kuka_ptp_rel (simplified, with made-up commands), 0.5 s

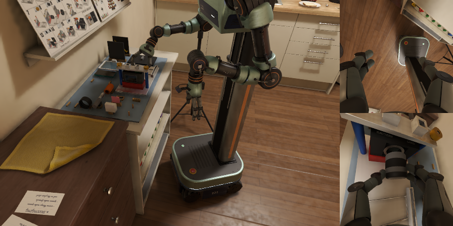R joints -23 24 114 50 -49 14, 428 -219 100, 58 46 -68, 81 -39 43, 41, tips 0 -30 145, 12 27 146, -12 29 146. L joints -28 8 139 7 -110 96, 252 252 126, 0 0 -100, 0 -100 0, 100, tips 0 60 146, 12 -58 147, -12 -58 147. Torso joints 805. Base. Camera 568 1042 789, -20 -75 -63, -97 24 2

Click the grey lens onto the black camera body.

R: PTP_REL {A1 -0.42, A2 -0.26, A3 0.42, A4 -0.62, A5 0.16, A6 0.16}
R: GRIP(26.1)
L: PTP_REL {A1 -0.10, A2 0.24, A3 0.05, A4 0.24, A5 0.10, A6 0.20}
L: GRIP(100.4)
